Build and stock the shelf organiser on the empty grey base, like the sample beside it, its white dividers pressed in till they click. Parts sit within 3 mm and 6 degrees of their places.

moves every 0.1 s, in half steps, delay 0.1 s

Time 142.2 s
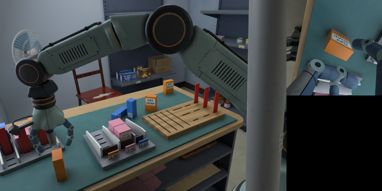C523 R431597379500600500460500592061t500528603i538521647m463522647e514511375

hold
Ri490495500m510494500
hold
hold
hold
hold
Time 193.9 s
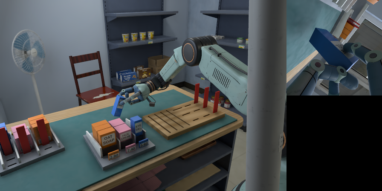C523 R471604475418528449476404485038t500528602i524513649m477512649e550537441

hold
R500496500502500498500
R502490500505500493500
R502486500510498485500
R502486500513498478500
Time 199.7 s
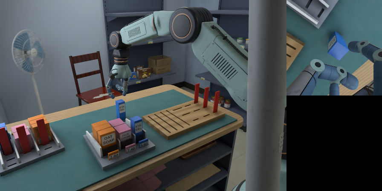C523 R471594471497600497442501582051t500529602i531518647m469518646e534513414

R498506498503508496500
hold
hold
R502500500500500500500
hold
R500508500500498500500
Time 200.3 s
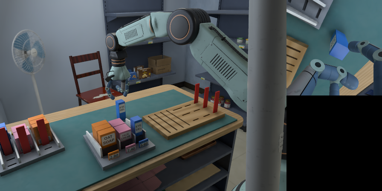C523 R471594471500600499447501585051t500529602i531518647m469518646e533513414

R500516500
R502526500502498500500
R502532500502498500500
R500530500
R500522500
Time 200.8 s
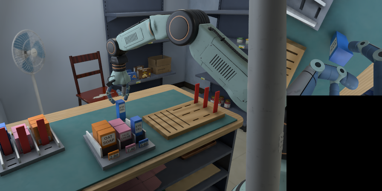C523 R472600471500600500446500584051t500528602i531518647m469518646e533514414

R500510500
R500502500
hold
hold
Ri497498501m502498501
Ri498499501
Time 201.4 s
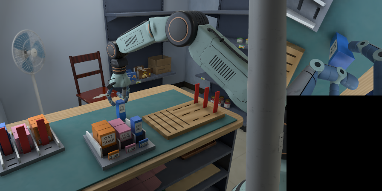C523 R472603471500600500446500584051t500528602i531518647m469518646e532515414

Ri498499501
Ri498499501m503499501
Ri498499501m503499501
Ri498499501
Ri497498501m502498501
Ri497498500m502498501
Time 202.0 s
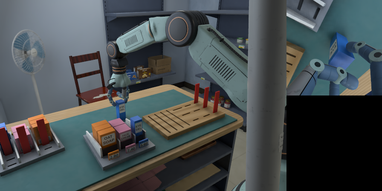C523 R472603471500600500446500584045t500529602i528516649m473516648e532515414

Ri496498500m503498501
Ri496498500m504498500
Ri496498499m505498499
Ri495497499m505497499
R500498500i494497498m506497498
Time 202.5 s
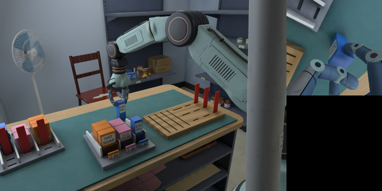C523 R472603471500600500446500584039t500529602i524513649m476513649e532515414

R500490500m505498499
R500478498i495499499m505500499
R506464485i495500499
R513452466
R520448444
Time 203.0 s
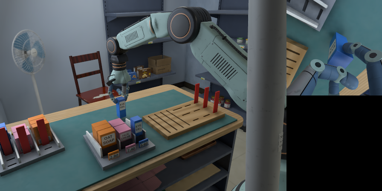C523 R472597469500600500446500584038t500528602i523512649m477512649e534512413

R525452429
R531456416500502500500
R534460410
R534466410
R533474414498502498500
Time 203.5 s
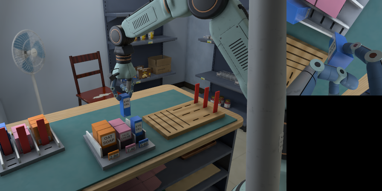C523 R480585447499600501447499585038t500528602i523512649m477512649e545495399

R527488427
R520502446
R511514469
R504518486
R500512498
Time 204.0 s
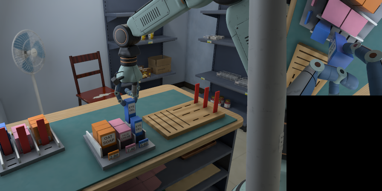C523 R486584432500600500447500585038t500529602i523512649m477512649e553487389

R500504500
hold
hold
R500510498500502500500
R503522496
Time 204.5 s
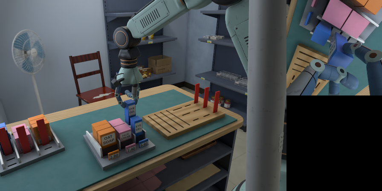C523 R486586432500600500448500585038t500529602i523512649m477512649e552487389

R505538493498502500500
R505548491
R505544493
R505534495
R503524496
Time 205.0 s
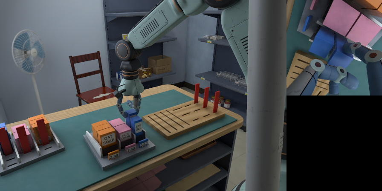C523 R487596430501600499449501586038t500528602i523512649m477512649e550489391

R500516498
hold
R500502500
hold
hold
Ri503502500m497502500
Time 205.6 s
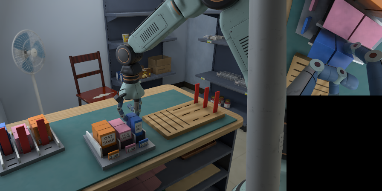C523 R487599430500600499449501586038t500528602i523512649m477512649e549489391

hold
hold
Ri503502500m497502500
Ri502502499m498502499
Ri502502499m498502499
Ri502502499m498502499
